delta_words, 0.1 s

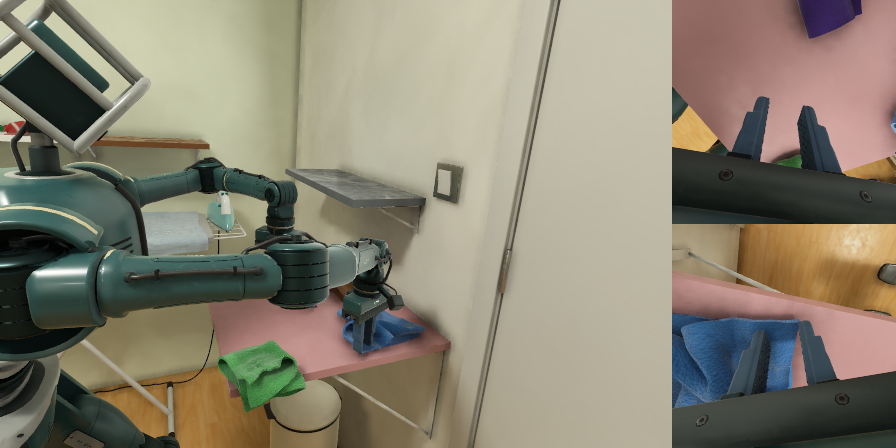R 91 464 747, 0 100 -1, -66 -1 -75, 28. L -117 375 877, 0 100 0, 96 0 -28, 28. Base. Camera 490, 2 26 97, 100 -7 0

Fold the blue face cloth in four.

R right 3 up 1 away 1 cw 7 L right 0
